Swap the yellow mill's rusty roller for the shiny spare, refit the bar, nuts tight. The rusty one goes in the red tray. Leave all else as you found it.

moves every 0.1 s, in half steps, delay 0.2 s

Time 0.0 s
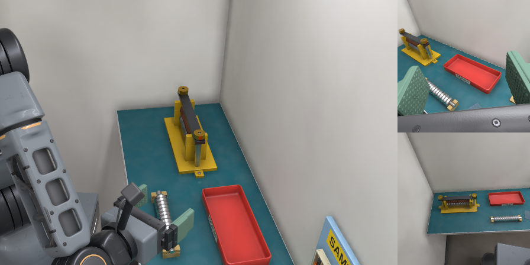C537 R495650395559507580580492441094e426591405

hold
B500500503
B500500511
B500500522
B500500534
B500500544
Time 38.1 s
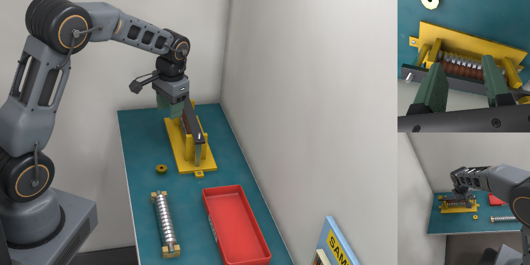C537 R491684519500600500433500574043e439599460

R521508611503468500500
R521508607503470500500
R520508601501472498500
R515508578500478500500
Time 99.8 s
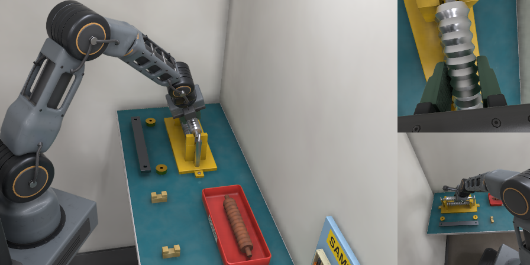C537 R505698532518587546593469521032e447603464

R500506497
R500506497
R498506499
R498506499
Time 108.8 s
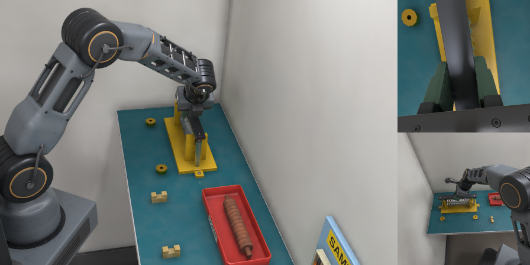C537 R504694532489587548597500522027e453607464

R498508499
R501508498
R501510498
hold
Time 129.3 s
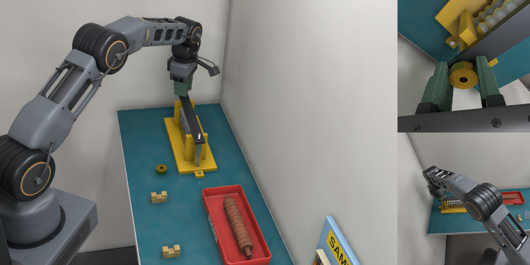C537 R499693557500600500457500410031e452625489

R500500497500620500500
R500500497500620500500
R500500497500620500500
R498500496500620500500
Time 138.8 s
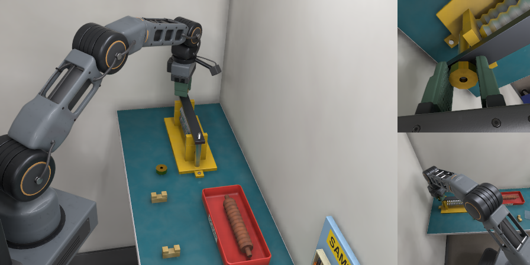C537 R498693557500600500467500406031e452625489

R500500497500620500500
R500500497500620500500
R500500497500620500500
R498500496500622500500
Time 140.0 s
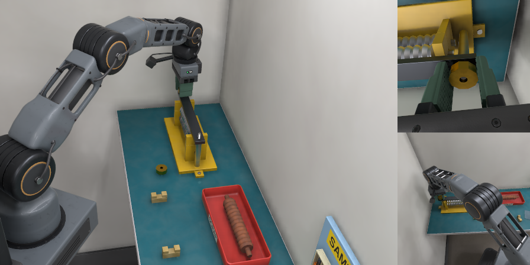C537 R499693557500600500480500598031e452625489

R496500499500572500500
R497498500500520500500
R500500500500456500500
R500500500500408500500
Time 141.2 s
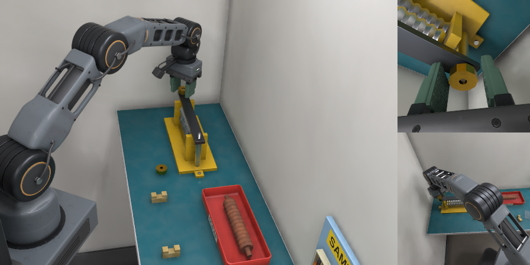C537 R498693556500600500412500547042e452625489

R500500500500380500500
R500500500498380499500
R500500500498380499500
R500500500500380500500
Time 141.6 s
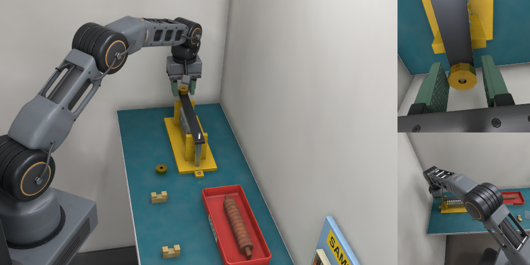C537 R498693556500600500407500464042e452625488

R500500500500380500500
R500500500500380500500
R500500500500380500500
R500500500500380500477
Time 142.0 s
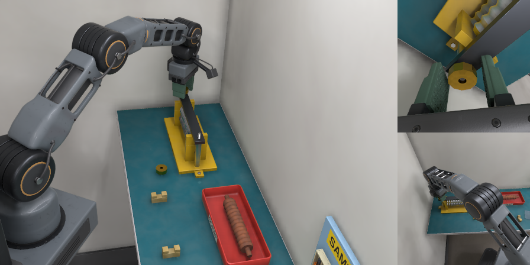C537 R499693556500600500467500405042e452625489

R500500500500380500500
R500498500500388500500
R500500500500428500500
hold
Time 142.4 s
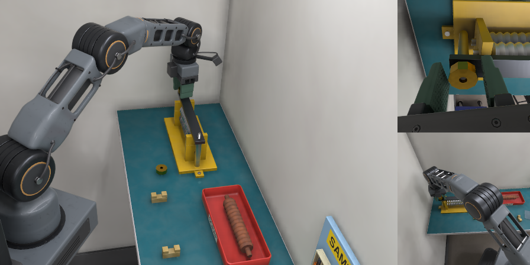C537 R498693556500600500550500414042e452625489

R500500500500496500500
hold
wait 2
R500500500500548500500
R500500500500596500500
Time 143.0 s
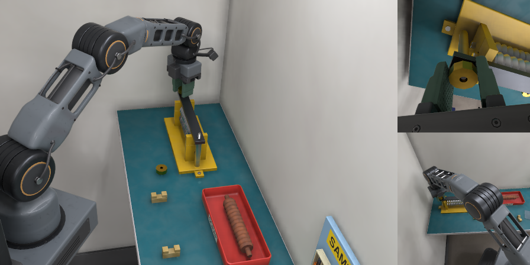C537 R498693556500600500568500426030e452625489

R500500500500618500500
R500500500500620500500
R501500498500620500500
R501500498500620500500
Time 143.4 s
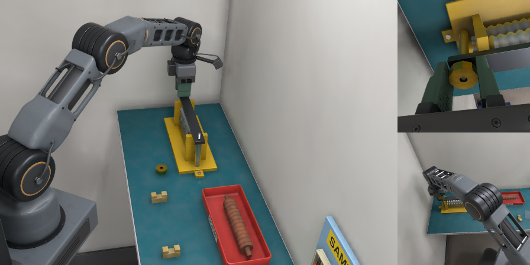C537 R498693557500600500509500400030e452625489

R501500498500618500500
R501500498500620500500
R500500497500620500500
R500500497500620500500
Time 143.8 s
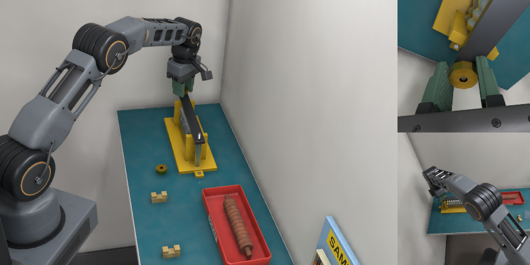C537 R498693557500600500431500428030e452625489

R500500497500622500500
R498500496500622500500
R498500496500620500500
R498500496500618500500
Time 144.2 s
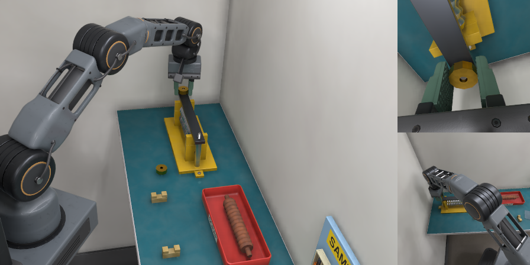C537 R499693557500600500400500507030e452626489

R498500496500620500500
R498500496500620500500
R498500496500620500500
R497500498500620500511
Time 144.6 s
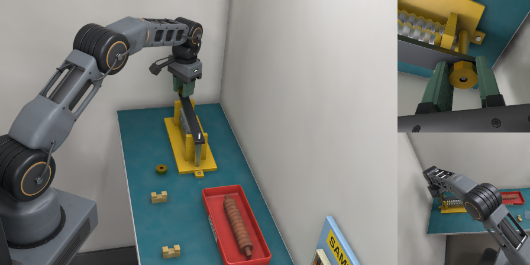C537 R499693557500600500440500580030e452626489

R497500498500622500500
R497500498500612500500
R496500499500572500500
R497500500500520500500
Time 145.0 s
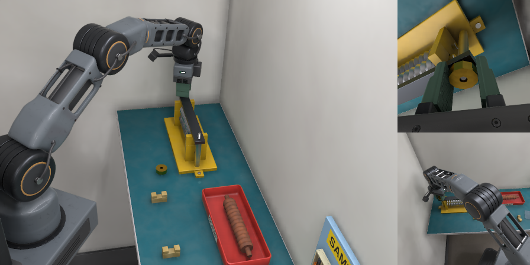C537 R499693556500600500523500597030e452626489

R500500500500456500500
R500500500500404500500
R500500500500380500500
R500500500500376500500
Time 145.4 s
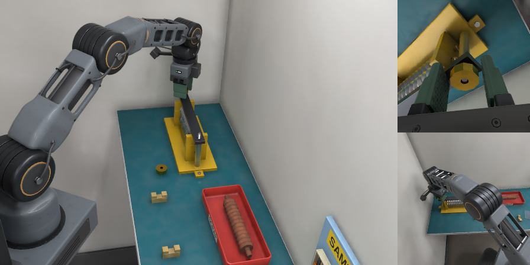C537 R498693556500600500521500598041e452625489

R500500500500376500500
R500500500500376500500
R500500500500376500500
R500500500500376500477
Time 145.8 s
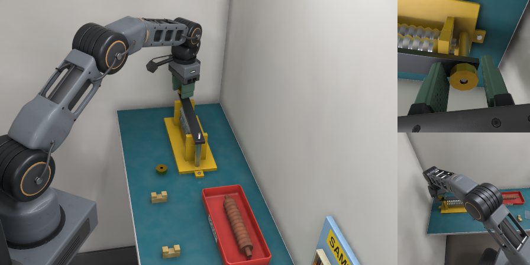C537 R498693556500600500437500578041e452625489

R500500500500376500500
R500500500500384500500
R500500500500426500500
hold
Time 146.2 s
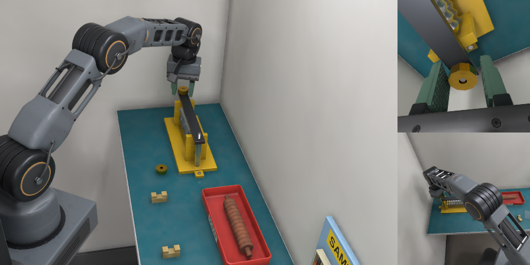C537 R498693556500600500400500500035e452625489

hold
hold
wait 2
R498500499500528500500
R498500499500556500500
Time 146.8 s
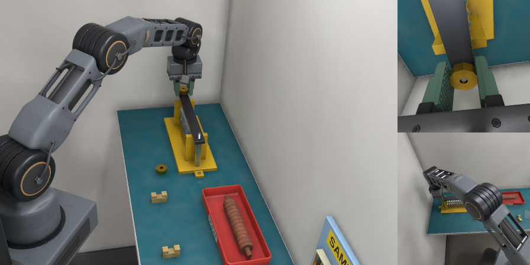C537 R499693556500600500402500478029e452625489

R498500499500568500500
R498500499500570500500
R498500499500572500500
R498500499500572500500
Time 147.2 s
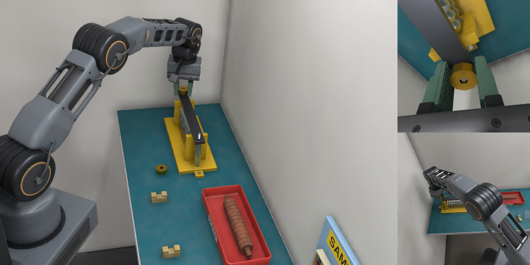C537 R499693556500600500401500514029e452625489

R498500499500570500500
R498500499500570500500
R498500499500572500500
R498500499500572500500
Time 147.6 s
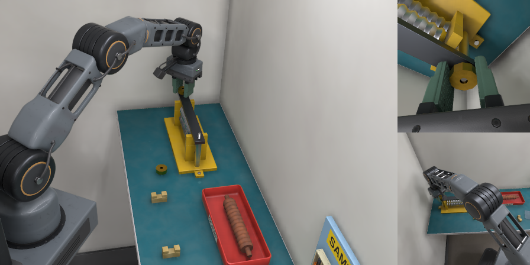C537 R499693556500600500420500559029e452625489

R498500499500572500500
R498500499500572500500
R498500499500574500500
R500500500500478500500
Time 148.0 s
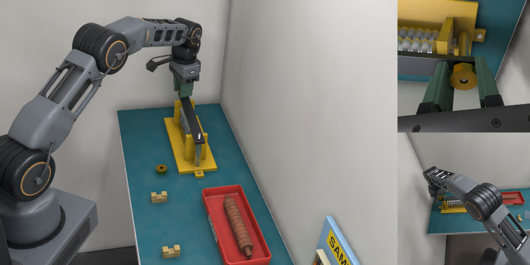C537 R499693556500600500457500590029e452625489

hold
hold
hold
hold
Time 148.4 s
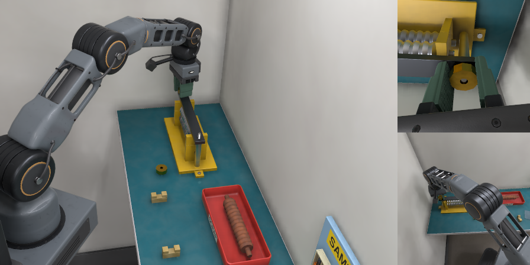C537 R499693556500600500455500589029e452625489

R500500500500514500500
R500500500500530500500
R500500500500544500500
R500500500500546500500
R500500500500534500500
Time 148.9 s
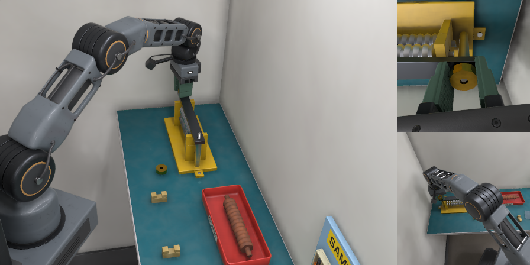C537 R499693556500600500465500594029e452625489

hold
hold
R500500500500508500515
hold
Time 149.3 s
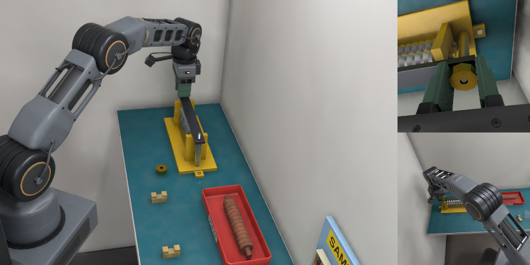C537 R498693556500600500480500598029e452625489

hold
hold
hold
hold
hold
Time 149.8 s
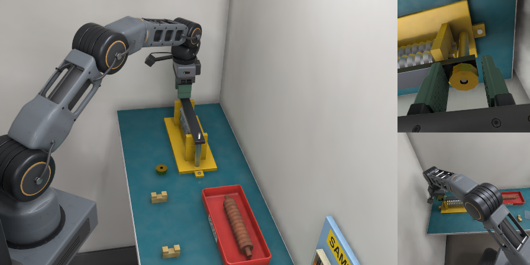C537 R498693556500600500482500598044e452625489

hold
R501478498
R500456493500498500500
R493446465500494500500
R488454432500490500500
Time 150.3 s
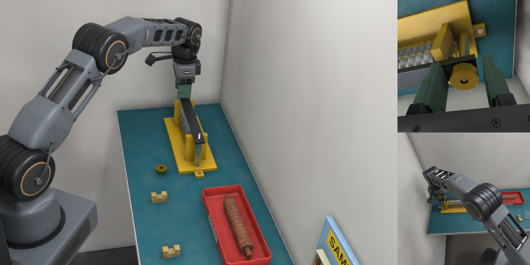C537 R499692556500600500483500599044e452625488

R482470405500488500500
R480488392500488500500
R478498390500486500500
R478498388499486502500
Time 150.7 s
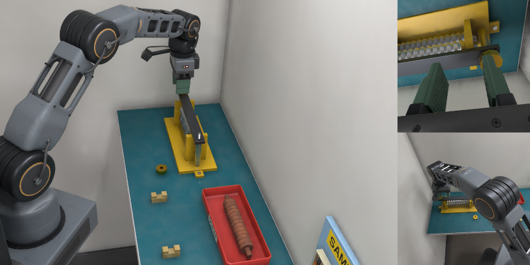C537 R496683544500600500477500597044e448612478

R478498388499486502500
R478502388499486502500
R480514392498486499500
R481532397498484499500
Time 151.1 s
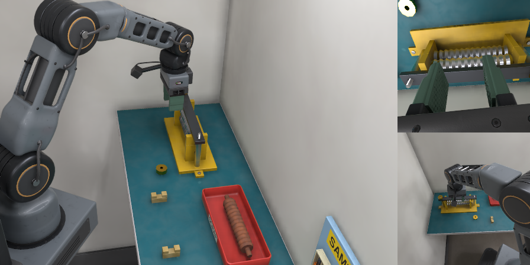C537 R492683521500600501468499595044e440600463

R485560418499484502500
R489584443499486502500
R494602471497488500500
R497600488498490499500
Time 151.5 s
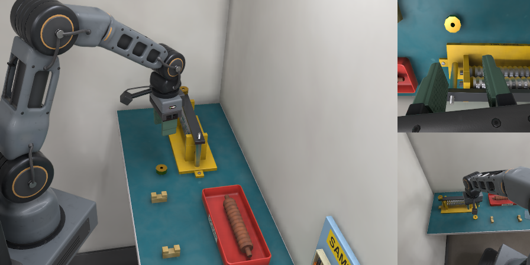C537 R488690500500600501457499590044e435595452

R500578497500494500500
R498552499500496500500
R500524500
hold
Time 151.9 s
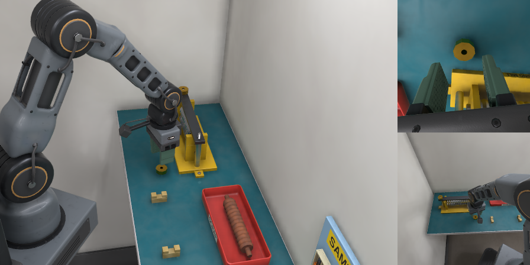C537 R487709496500600500451500587044e442599458

hold
hold
R499520502500502500500
R497538500
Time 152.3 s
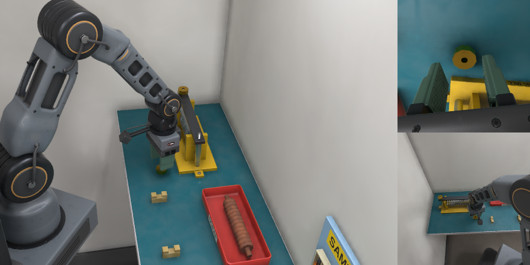C537 R487712496500600500450500587044e444600459

R498544499500502500500
R500536500
R500522500
hold
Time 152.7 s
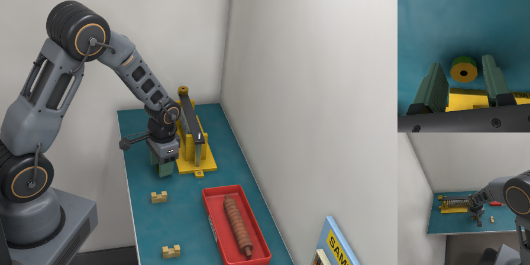C537 R487719496500600500451500587044e447603462

hold
R498498499500500500477
R500500500
hold
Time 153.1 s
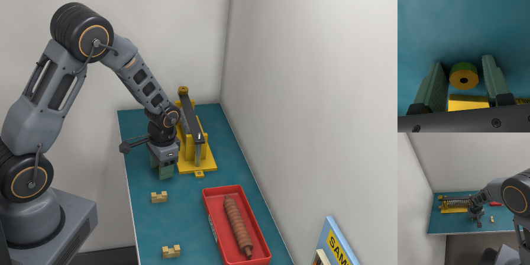C537 R487721496500600500451500587044e448604463

hold
hold
hold
hold
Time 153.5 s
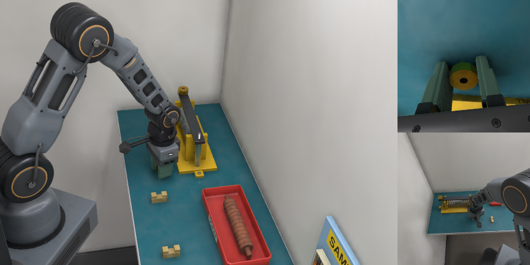C537 R487721496500600500451500587031e448604463

hold
R500480500500480500500
R500458500500456500500
R500432500500428500500
R500414500500408500500
R502404501500396500500
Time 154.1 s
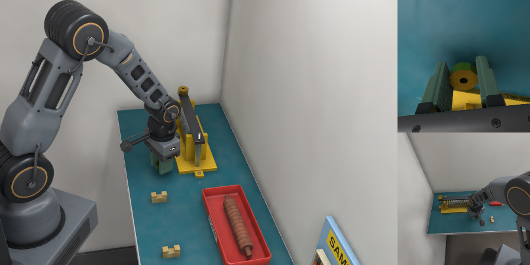C537 R487716496500600500434500575031e446602461

R504406501500392500500
R513418502500392500500
R521432505500392500500
R531448508498392499500
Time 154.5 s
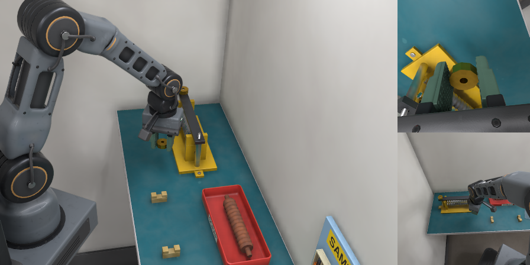C537 R487696496500600501401500510031e437596453

R537460510498392499500
R545472510500392500500
R551482512500392500500
R557492514500392500500
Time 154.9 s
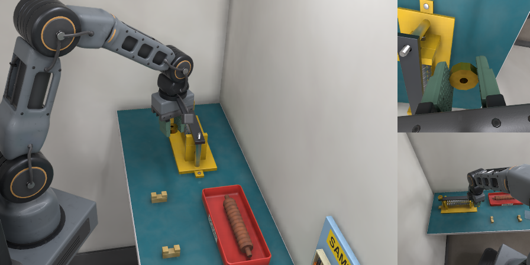C537 R494686498500600500422500437031e436595451

R558500515500392500500
R555510513500394500500
R547518510501402498500
R530522507501424498500
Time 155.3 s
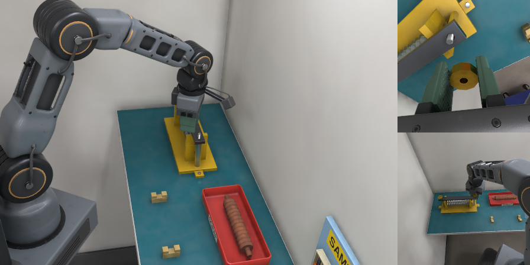C537 R506684501499600500489500401031e443598455

R514522505501450498500
R504514501498476499500
R500506500500492500500
R500500500500498500500
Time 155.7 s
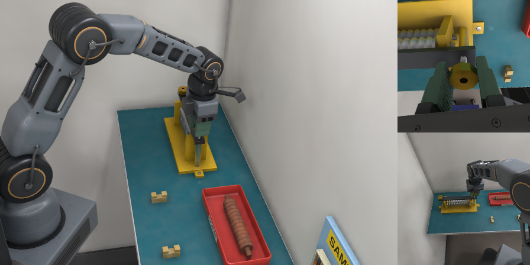C537 R511689502500600500536500407031e449602458

hold
R500500500
R500504500
R500508500
R500512500
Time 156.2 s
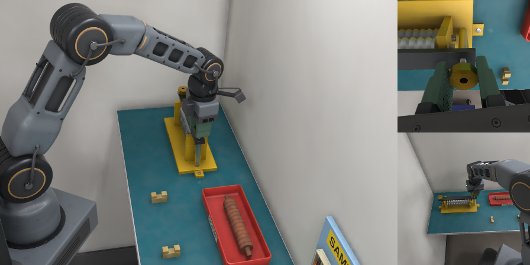C537 R511689502500600500538500407031e449602459

R500512500
R500512500
R500510500
hold
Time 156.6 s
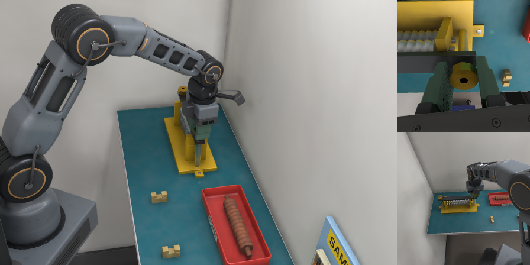C537 R511691502500600500538500407031e450603459

hold
R500502500500550500500
R500502500500600500500
R500500500500622500500
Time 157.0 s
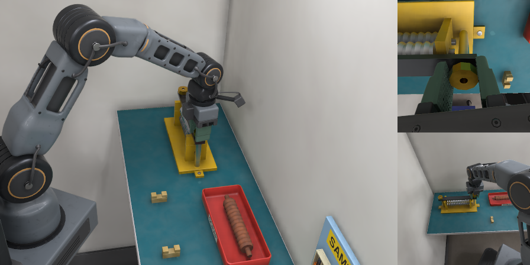C537 R511692502500600500538500407031e450603459

R500500500500624500500
R500502500500624500500
R500502500500626500500
R500502500500624500500
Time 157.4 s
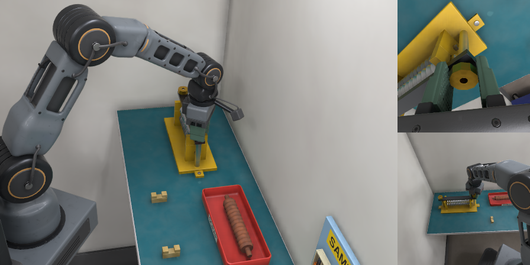C537 R511692502500600500461500408031e450603459

R500502500500624500500
R500502500500624500500
R500502500500624500500
R500502500500624500500
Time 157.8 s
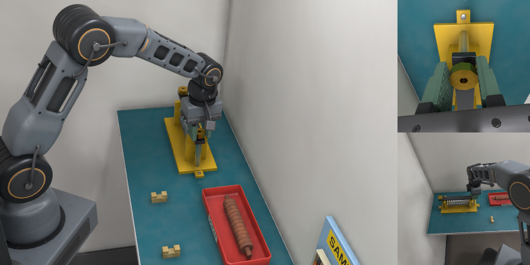C537 R511692502500600500404500473031e450603459

R500502500500624500500
R500502500500626500500
R500502500500624500500
R500502500500624500500
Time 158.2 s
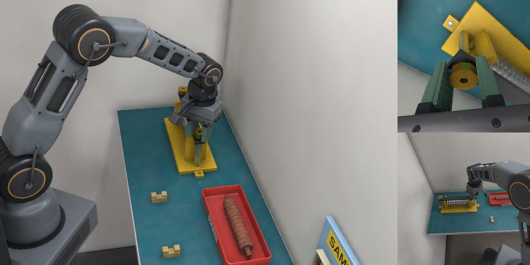C537 R511693502500600500419500558031e450603459

R500500500500624500500
R500500500500624500500
R500500500500624500500
R500500500500624500500
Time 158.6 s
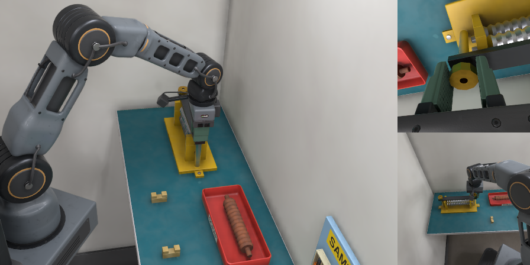C537 R511693502500600500495500600031e450603459

R500500500500624500500
R500500500500624500500
R500500500500624500500
R500502500500624500500
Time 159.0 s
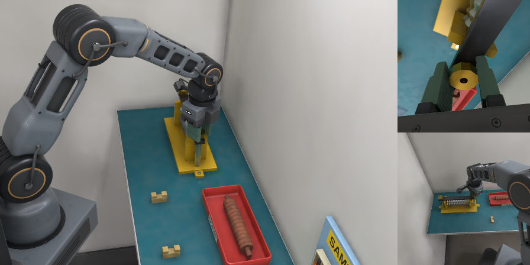C537 R511693502500600500575500566031e450603459

R500502500500624500511
R500502500500624500500
R500502500500618500500
R500502500500576500500
